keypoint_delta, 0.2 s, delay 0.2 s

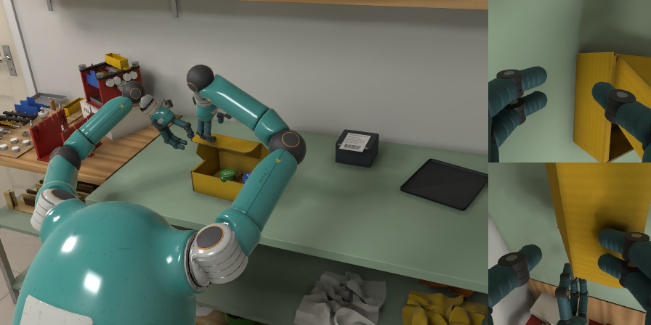R -135 719 1482, 6 86 50, -50 46 -73, 46, tips 0 -32 145, 12 31 146, -12 31 146. L -246 834 1633, 62 78 1, 71 -56 -41, 37, tips 0 27 145, 12 -26 147, -12 -26 147. Base. Camera 942, -3 49 87, 100 7 0

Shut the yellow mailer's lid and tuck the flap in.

R492529483505497503499501497t500500500i500502500m500500500 L576517551488507468480510471t500500500i500499500m500500500 B500500500
